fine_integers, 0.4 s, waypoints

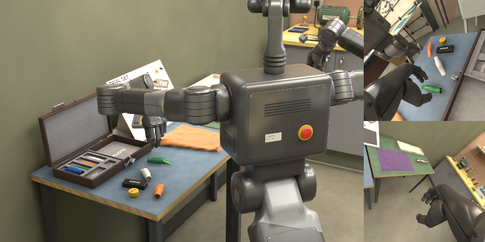R 403 -379 281, 0 0 -100, 99 -17 1, 36, tips 15 21 125, 21 72 125, 4 73 125, -12 73 122, -27 75 109. L 418 279 84, 0 0 -100, 99 17 0, 36, tips 15 -21 125, 24 -72 125, 7 -72 125, -10 -40 66, -22 -39 60. Base. Camera -1264 649 862, 89 -26 -37, -29 -96 -2
40272,-37889,28120,23990,20198,25,3629,1525,2109,12466,2098,7216,12511,407,7259,12521,-1241,7264,12173,-2746,7499,10899,41822,27919,8402,20275,23980,-9,3583,1484,-2144,12457,2387,-7242,12506,653,-7213,12520,-954,-4024,6602,-2150,-3897,5985,0,0,0

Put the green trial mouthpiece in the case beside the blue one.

40279,-37900,28116,23993,20203,30,3626,1516,2132,12464,2094,7130,12542,407,7255,12525,-1243,7258,12175,-2741,7492,10898,41020,26720,7226,25326,18609,-15,3574,1500,-2189,12454,2384,-7198,12503,650,-7220,12516,-957,-4033,6538,-2135,-3896,5989,3,1,-1
